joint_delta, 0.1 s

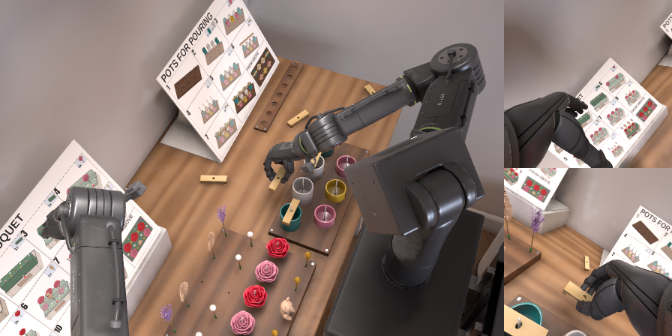R joints 88 96 -117 134 38 -39 68, 382 -318 899, 1 19 -98, 100 -6 0, 14, tips 13 26 105, 20 52 105, 5 52 105, -8 34 51, -17 33 47. L joints 139 36 -120 101 100 -62 52, 541 118 1212, 0 0 -100, -99 17 0, 81, tips 13 10 103, 18 -89 104, 3 -90 105, -11 -90 102, -24 -88 86. Torso joints 736. Base. Camera 85 394 1993, 27 -53 -81, -91 -41 -4

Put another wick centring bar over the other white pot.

R484638553554643520294486t501508498i500496499m500497499r500500499l500500498 L500499500499501499499500 T499 B500500500
